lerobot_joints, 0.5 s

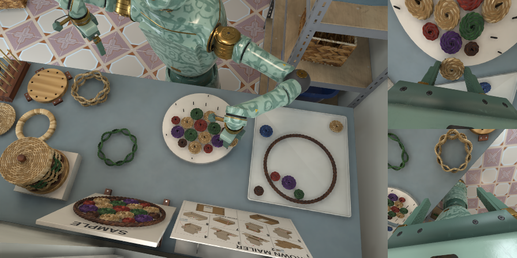R joints 147 51 -85 119 -102 136 -137, 397 -209 281, 1 0 -100, -33 -94 0, 110. L joints 111 86 -85 120 135 -120 -22, 435 416 84, 0 1 -100, -99 13 0, 55. Torso joints 154. Base. Camera 866 493 1140, -35 -20 -92, -47 88 -1
{"right_j1.pos": 146.8, "right_j2.pos": 50.8, "right_j3.pos": -85.4, "right_j4.pos": 118.6, "right_j5.pos": -101.9, "right_j6.pos": 135.6, "right_j7.pos": -137.0, "right_grip.pos": 100, "left_j1.pos": 111.3, "left_j2.pos": 86.3, "left_j3.pos": -84.7, "left_j4.pos": 120.5, "left_j5.pos": 134.6, "left_j6.pos": -120.1, "left_j7.pos": -22.3, "left_grip.pos": 50, "t1.pos": 153.9, "forward.pos": 0.0, "left.pos": 0.0, "turn_left.pos": 0.0}

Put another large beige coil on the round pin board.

{"right_j1.pos": 146.6, "right_j2.pos": 50.9, "right_j3.pos": -85.4, "right_j4.pos": 118.7, "right_j5.pos": -101.9, "right_j6.pos": 135.5, "right_j7.pos": -136.9, "right_grip.pos": 100, "left_j1.pos": 115.9, "left_j2.pos": 71.4, "left_j3.pos": -89.0, "left_j4.pos": 133.1, "left_j5.pos": 135.5, "left_j6.pos": -116.0, "left_j7.pos": -14.4, "left_grip.pos": 45, "t1.pos": 154.6, "forward.pos": -0.1, "left.pos": 0.0, "turn_left.pos": 0.0}
